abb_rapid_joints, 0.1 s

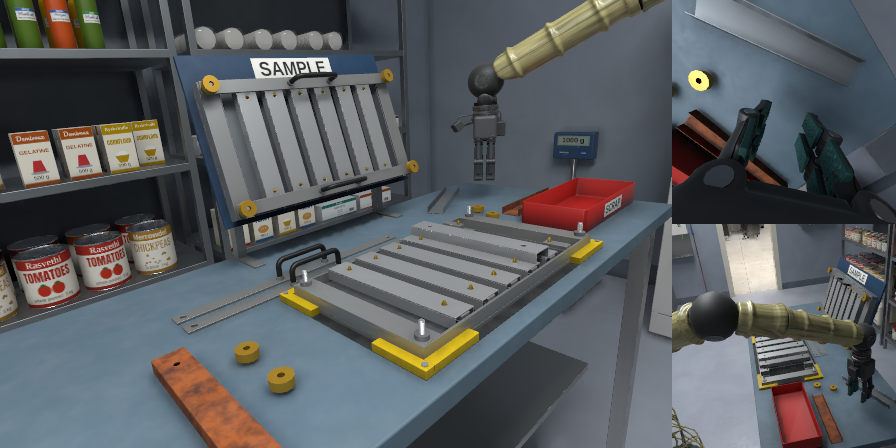R joints 132 51 16 76 -53 -63 -11, 779 -659 75, 0 0 -100, 17 -99 0, 44. Torso joints 606. Base. Camera 577 499 295, 48 -83 -29, -87 -48 -8
MoveAbsJ [132.2,51.2,16.2,76.2,-52.5,-63.5,-10.7], vmax, fine, tool0;
g_MoveTo 43.6;
Set_torso [606.5];
Set_base [0.0,0.0,0.0];

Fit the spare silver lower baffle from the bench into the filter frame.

MoveAbsJ [128.2,51.7,21.9,71.9,-54.5,-65.9,-36.0], vmax, fine, tool0;
